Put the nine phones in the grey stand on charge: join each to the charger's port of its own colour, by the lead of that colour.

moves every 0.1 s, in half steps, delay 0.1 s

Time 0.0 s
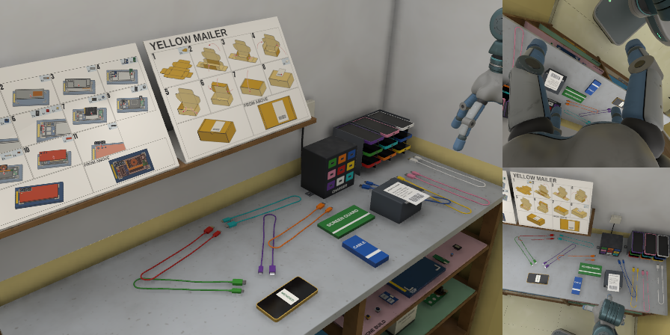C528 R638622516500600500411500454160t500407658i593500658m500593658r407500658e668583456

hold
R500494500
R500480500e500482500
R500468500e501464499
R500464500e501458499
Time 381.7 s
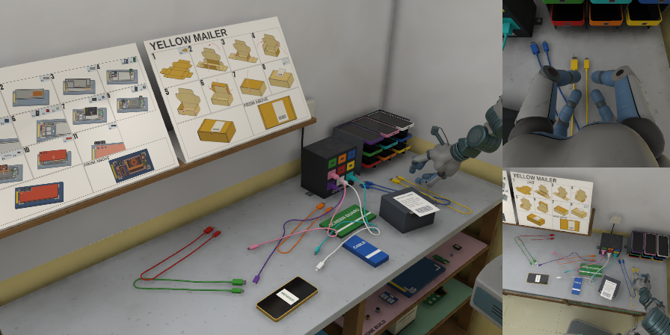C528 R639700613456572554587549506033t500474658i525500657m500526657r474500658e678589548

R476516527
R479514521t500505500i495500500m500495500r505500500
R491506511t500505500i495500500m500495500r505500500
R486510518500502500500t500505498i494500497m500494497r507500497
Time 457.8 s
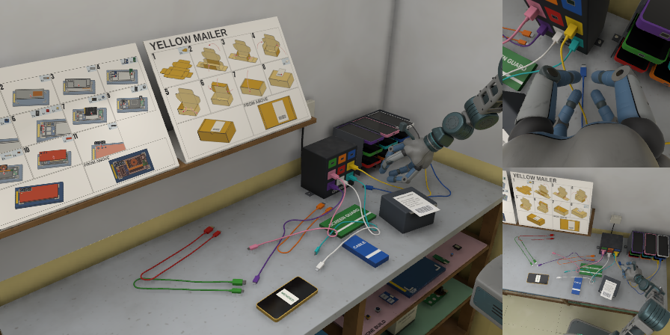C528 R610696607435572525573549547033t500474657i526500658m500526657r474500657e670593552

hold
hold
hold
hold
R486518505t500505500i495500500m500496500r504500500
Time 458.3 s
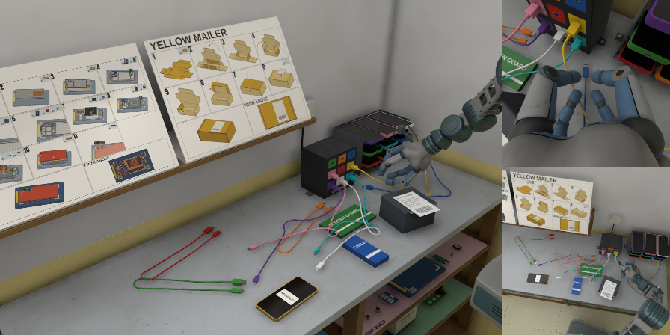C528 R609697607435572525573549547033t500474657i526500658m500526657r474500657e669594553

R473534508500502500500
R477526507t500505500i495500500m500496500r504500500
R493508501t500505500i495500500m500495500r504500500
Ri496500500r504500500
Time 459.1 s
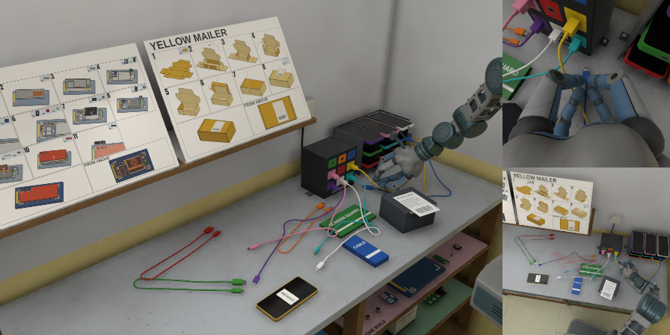C528 R604704608435572526574549546010t500485656i513500655m500515656r485500655e665599557

R486522505
R490512504r497500502
R490510504
Rr497500502
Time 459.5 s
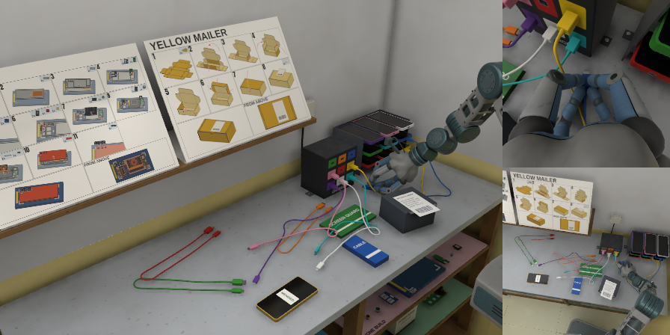C528 R601708610435572526574550546013t500483658i516500657m500515656r485500656e662603559

Rm500503502
Rr495500502
Rm500504502r495500503
Rm500505502r494500503
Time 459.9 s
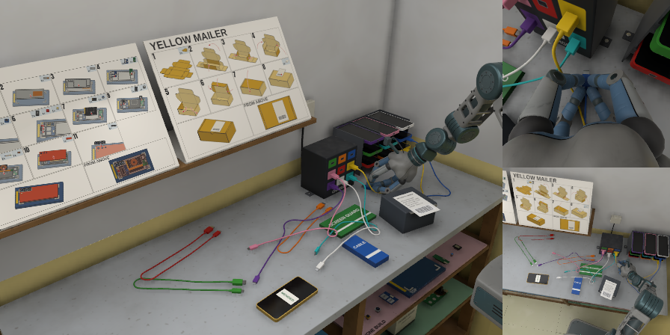C528 R600708610435572526574550546012t500483658i517500657m500514656r485500656e661603560

hold
Rm500506503r493500503
hold
Rm500507503r492500503
R497504500
Rm500508503r491500503
hold
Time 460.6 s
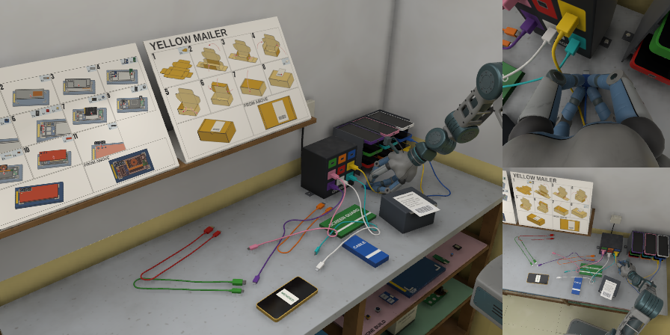C528 R600708610435572527574550546013t500483658i517500657m500515657r485500657e661603560

R499504499499500499500m500508503r491500503
Rr491500504
hold
hold
Rt500486500i509500499m500486495r515500495
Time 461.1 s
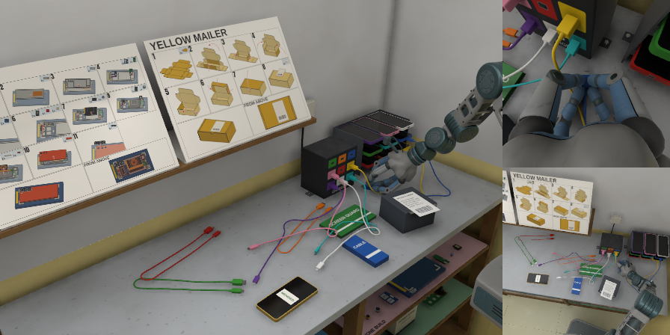C528 R600708610436572526574549546015t500483658i517500657m500517657r483500657e661603559

hold
Rt500489500i510500500r513500495
Ri509500501m500493498
R500500500i506500501m499493497r506501497
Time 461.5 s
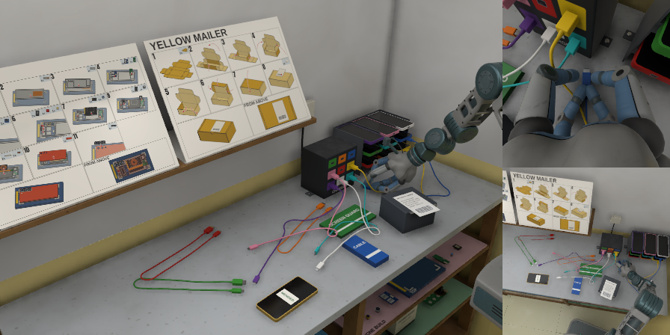C528 R600709610436572526574549546020t500470658i526500657m500509655r491500655e661603560

Rr506501497
Rm499494497r506501497
Rm499494497r506501497
Rm499494497r506501497
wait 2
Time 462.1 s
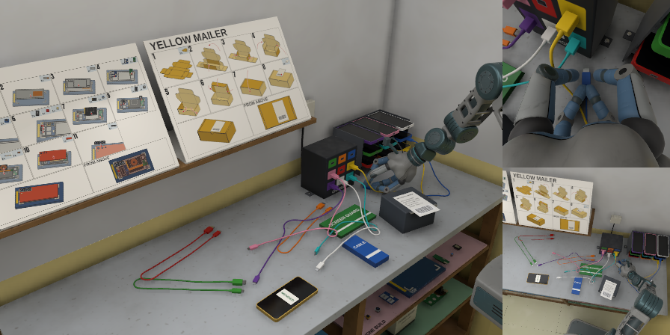C528 R600709610436572526574549546020t500470658i530500658m500509656r491500656e661603560

R500496500
R500492500
R500488500
R500488500
R500490500
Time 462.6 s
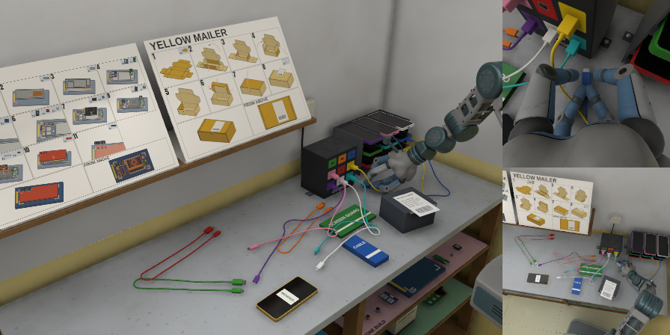C528 R600707610436572526574549546020t500470658i530500658m500509656r491500656e661602559

R500494500
hold
hold
hold
R501478499
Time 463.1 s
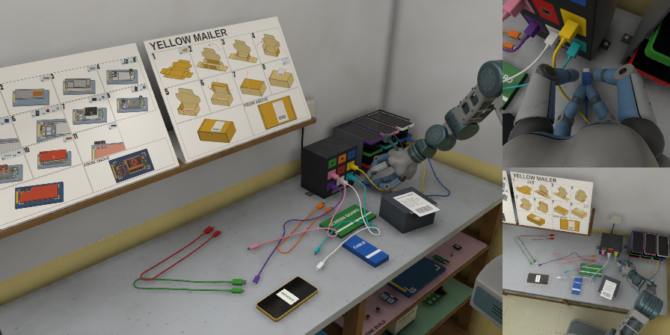C528 R600706610436572526574549546020t500470658i530500658m500509656r491500656e661601558

R503456497500502500500
R505442493499508499500e511458461
R502436493499514499500
R501428492499520496500
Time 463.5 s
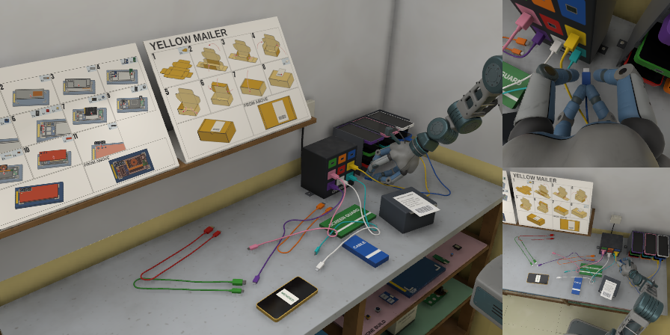C528 R601698609437572528575549544020t500470658i530500658m500509656r491500656e662595553

R497424487499526496500
R487430482497530497500
R480442478497532497500
R468462473497532497500
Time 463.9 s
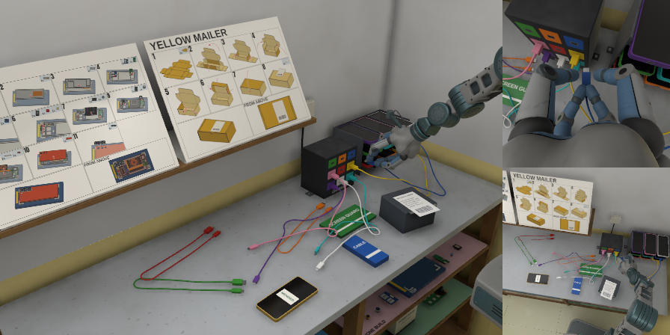C528 R600683607444574538583548529020t500470658i530500658m500509656r491500656e661584538

R461478468500532497500
R463490474500528497500
R471496483500520500500
R482504495500512500500
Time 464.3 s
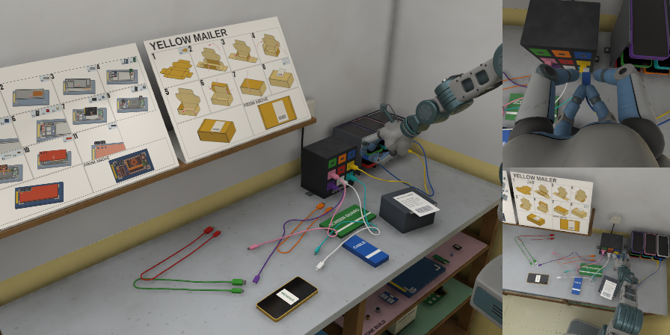C528 R593677601455575548588547509020t500470658i530500658m500509656r491500656e652579526

R490508501
R496506504
hold
R500500500
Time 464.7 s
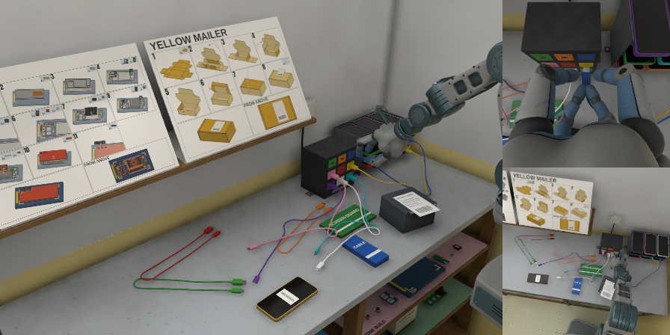C528 R591678601458575551588547504020t500470658i530500658m500509656r491500656e649579525

hold
hold
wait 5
R492502509495500494500
R483502517489500491500
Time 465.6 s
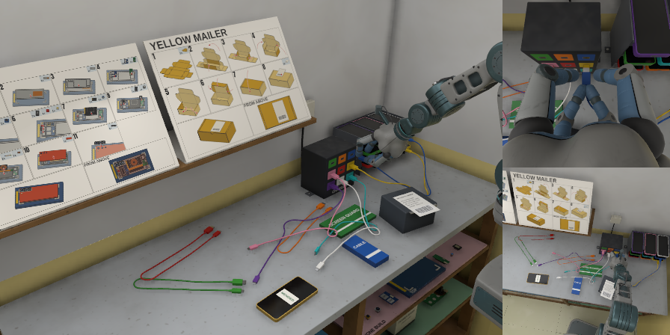C528 R590678602459576549589546504020t500470658i530500658m500509656r491500656e648580526

R480502520
R486502518
R492500512
R494500508
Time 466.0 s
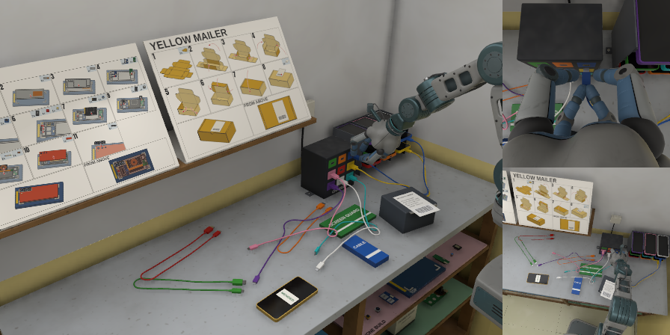C528 R587679605461579547590543502020t500470658i530500658m500509656r491500656e645581528

R496498504
R497498503
hold
hold
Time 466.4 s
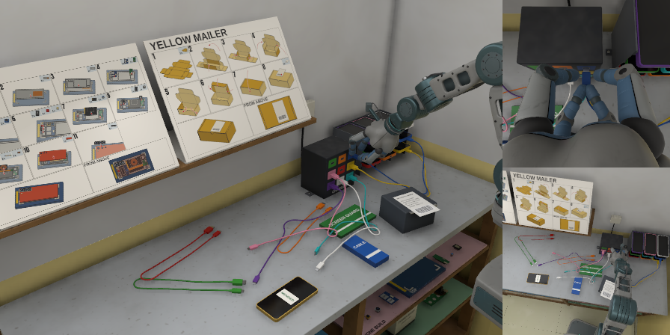C528 R587679606461579547590543502020t500470658i530500658m500509656r491500656e645582529

R499500501
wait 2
R497500503
hold
R496500504
hold
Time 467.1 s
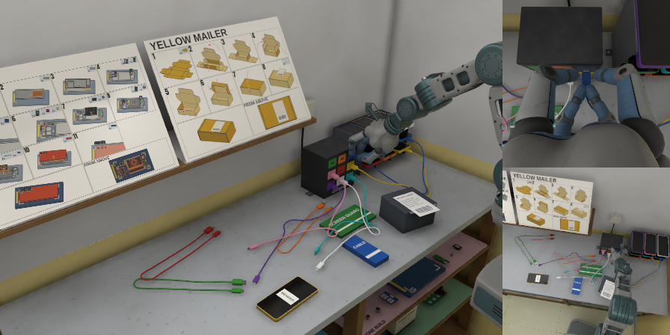C528 R587679606461579547590543502020t500470658i530500658m500509656r491500656e644582529

hold
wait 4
R498500504505500503500
R498500504509500508500
R497500505511500509500
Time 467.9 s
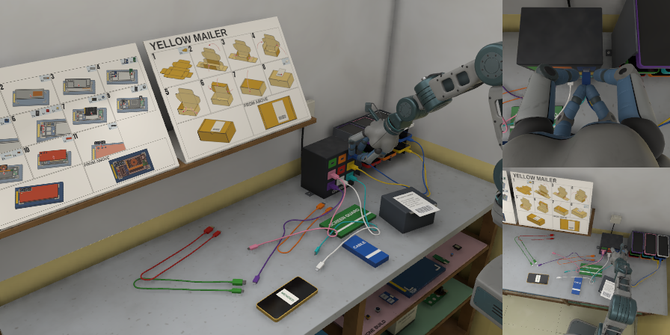C528 R586679606460579547590544503020t500470658i530500658m500509656r491500656e644582529

R497500505511500509500
R494500505511500509500
R494500505511500509500
R492498509508500506500
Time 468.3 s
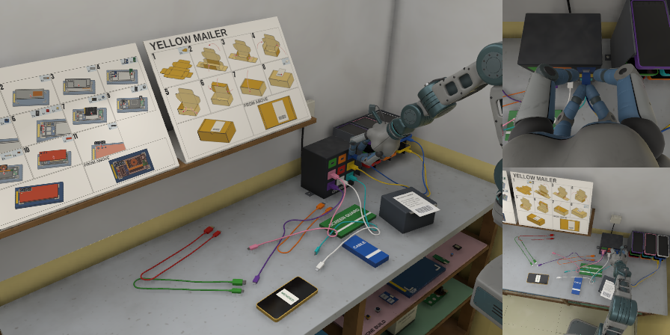C528 R586679606456573553587549506020t500470658i530500658m500509656r491500656e645582529

R491498511
R488498513
R488498513
R488500513
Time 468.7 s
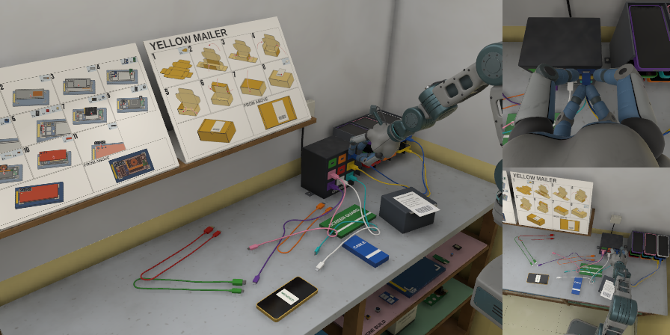C528 R586679607455570555586550507021t500470658i530500658m500510656r490500656e645582530

R489500515
hold
hold
hold
hold
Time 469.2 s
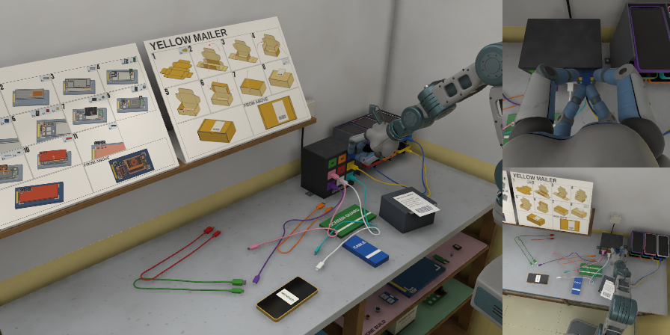C528 R586679607455571554586550507021t500470658i530500658m500510656r490500656e644582530

hold
R492500509t500505500i495500500m500519501r481500501
R495502507m500522501r478500501
R500504500m500524501r477500501
R505502493m500511501r488500501
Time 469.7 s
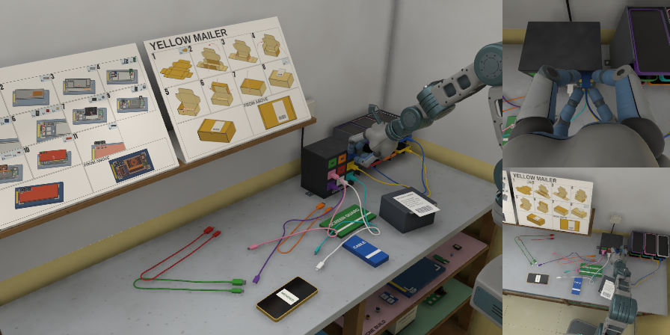C528 R585679608454570555586550507032t500474658i526500658m500524657r476500657e644582530

R505498493m500499501r500500501
R503500497r505500501
R503500497m500495500r506500500
R506496495m500497500
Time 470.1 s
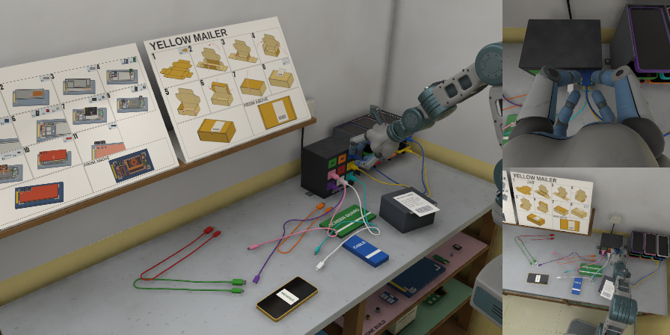C528 R586679607454570555586551507034t500475658i526500658m500528658r472500658e645582530

R508490491496500498500
R512486487495500497500
R518486478496500496500
R524488473
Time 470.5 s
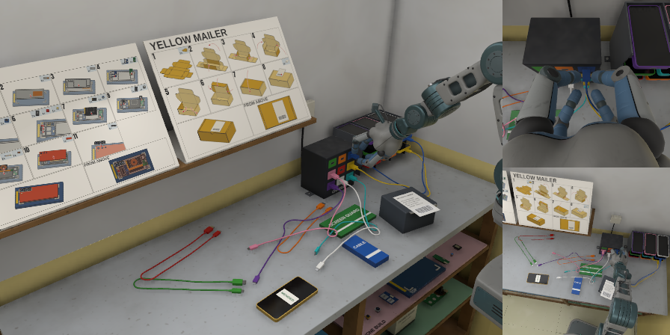C528 R588677605455572554587550506032t500475658i526500658m500526658r474500658e647581527

R515492481
hold
R500502500
hold
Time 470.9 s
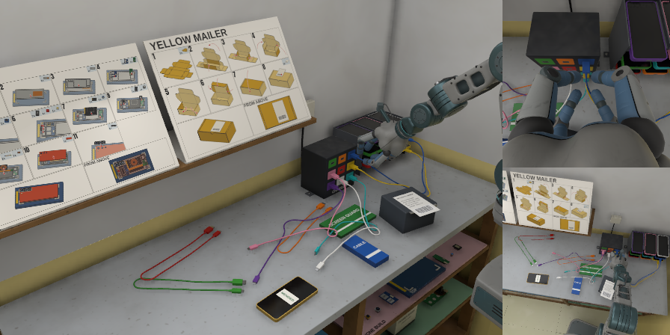C528 R590675601456572553587549506032t500475658i526500658m500526658r474500658e649579523

R501494499
R506472492
R510454481500498500500
R500458460500484500500
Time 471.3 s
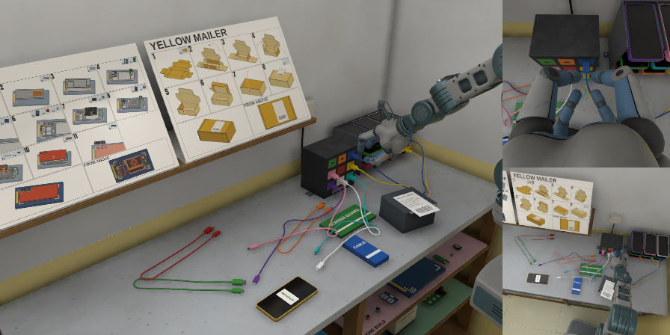C528 R591672600456572553587549506032t500475658i526500658m500526658r474500658e651578522

R482480444500466500500
R470498436500456500500
R465510430499452501500
R462512427499452501500
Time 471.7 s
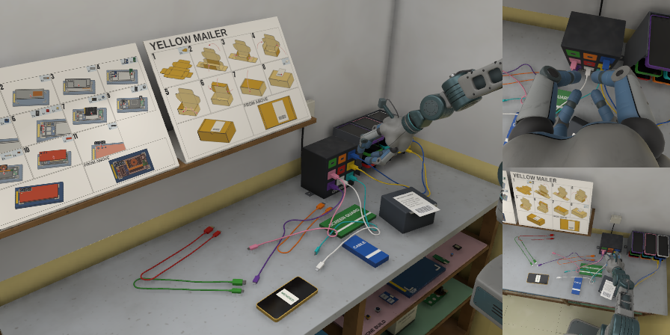C528 R587668588444572541583549527032t500475658i525500658m500526658r474500658e657576516

R462512430499450501500
R462512430499450501500
R462514430499450501500
R460512428500450500500
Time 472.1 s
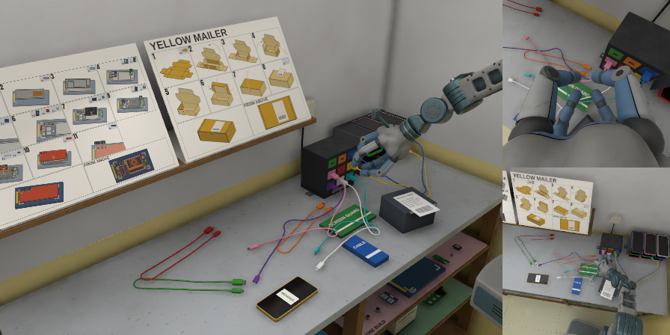C528 R579671572433572518568549555032t500475658i525500658m500526658r474500658e658577520

R459512429500450500500
R460512431499452501500
R462512430499452501500
R462512430499452501500
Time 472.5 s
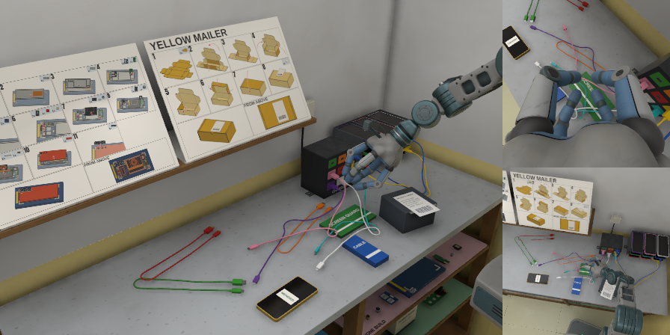C528 R570673556431572494544549575032t500475658i525500658m500526658r474500658e654579526

R459516429500452500500
R458526428500452500500
R459538424499452501500e446536532
R461540423499452501500
